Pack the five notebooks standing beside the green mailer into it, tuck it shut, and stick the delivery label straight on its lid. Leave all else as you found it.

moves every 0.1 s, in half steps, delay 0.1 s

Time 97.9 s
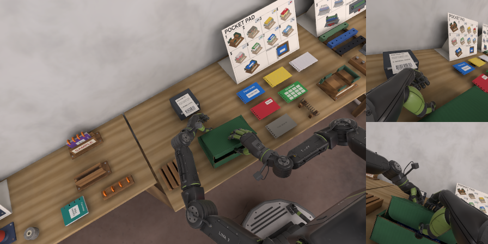C561 R518737344442575532464442573041t515519624i521575625m505576625r487577621l472577609e623723346 L493750378569570518527498404043t515482624i521424626m504424626r487423622l472421610e483712272

Rt499498501i500502500m500501501r500499500l500503500 Lt500499501i500503500m500503500r500503500
R503502497497500497500t499487500i500512500m499512500r501507500l500512500 Lt500496501i500506500m500505500r500505500l500503500
R504504496493500496500t500485500i500511500m499514500r501509500l500511500 Lt500495500r500505500
R503502494486500494500t500486499m499512499r501511500 Lt500497500i500502500m500501500r500504500l500506500
R503498494482500493500m500503500r500507500 Lt500497500i500501500m500501500
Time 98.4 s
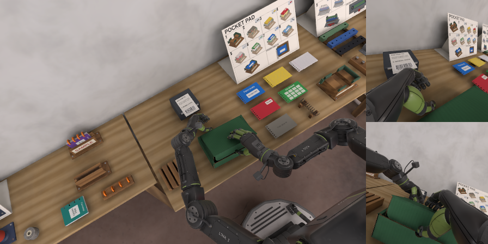C561 R518738344444577530463444574061t514509625i521584626m504585626r488582622l472588609e623723346 L493750378569570518527498404036t515480625i521429626m504428626r488427622l472423610e483712272

R504498493482500490500t501500500m500498500 Lt500498500
R506500491480500489500t501503500r499499500 L501496499
R507504490479500490500t501504501e494492506 L500486500
R506508489479500490500t500503500e496494504 L497470503
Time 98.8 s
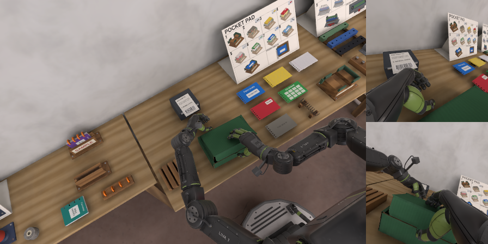C561 R519738342449584519460458581069t515504624i521586625m504590626r488591622l472589609e622722347 L493750378569570518527498404032t515477625i521430626m504429626r488429622l472427610e483712272

R507512490482500490500m500496499r499496500e497498500 L494448506501502501500
R507518490484500493500e499502499 L490428507501504501500
R504520493490500496500m500496499r500495500 L487426504506498511500
R504518496r500494500 L486436503514488525500
